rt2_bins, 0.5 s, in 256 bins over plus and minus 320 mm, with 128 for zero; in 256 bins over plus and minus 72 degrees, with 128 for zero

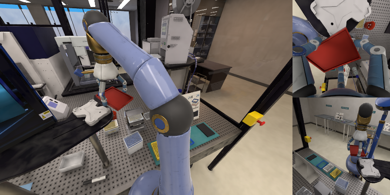R 434 125 525, 10 4 -99, 89 -45 7, 95, tips 0 -62 146, 40 21 146, -52 29 146. Base. Camera 22 118 765, 76 -31 -57, -38 -92 0

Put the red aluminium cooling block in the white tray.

0 128 132 128 129 128 129 113 128 128 128 129 128 128 128 128 128 128 128 128
